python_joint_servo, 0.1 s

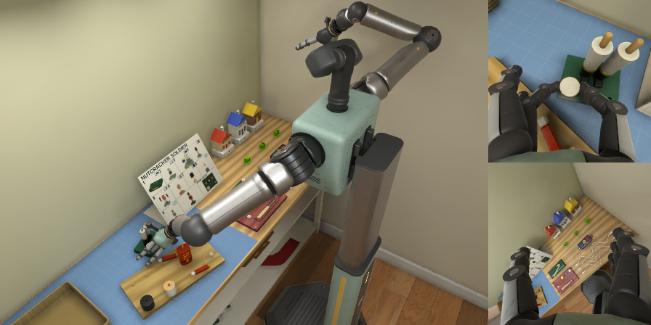R joints 48 124 -11 129 -71 20 -100, 402 -481 628, 63 -11 -77, -58 -73 -36, 126, tips 0 -75 145, 23 74 147, 0 74 147, -23 74 147. L joints 49 57 -94 83 -6 -44 -157, 611 454 58, 63 31 -71, 42 -91 -2, 24, tips 0 22 144, 23 -79 145, 0 -20 146, -23 -77 145. Torso joints 935. Base. Camera -372 1019 1366, 48 -60 -64, -80 -60 -4
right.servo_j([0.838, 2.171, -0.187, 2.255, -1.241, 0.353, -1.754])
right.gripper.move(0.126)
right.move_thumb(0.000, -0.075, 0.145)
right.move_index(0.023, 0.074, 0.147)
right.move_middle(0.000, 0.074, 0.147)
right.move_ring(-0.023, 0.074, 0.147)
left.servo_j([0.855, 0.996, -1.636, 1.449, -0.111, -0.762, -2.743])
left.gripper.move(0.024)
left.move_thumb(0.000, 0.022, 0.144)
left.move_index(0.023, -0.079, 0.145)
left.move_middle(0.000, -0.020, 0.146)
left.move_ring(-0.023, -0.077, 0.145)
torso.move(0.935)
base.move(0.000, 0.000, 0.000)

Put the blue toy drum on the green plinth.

right.servo_j([0.843, 2.173, -0.189, 2.256, -1.242, 0.355, -1.755])
left.servo_j([0.856, 1.001, -1.634, 1.458, -0.115, -0.766, -2.742])
left.gripper.move(0.012)
left.move_thumb(0.000, 0.022, 0.143)
left.move_middle(0.000, -0.019, 0.146)
left.move_ring(-0.023, -0.078, 0.145)
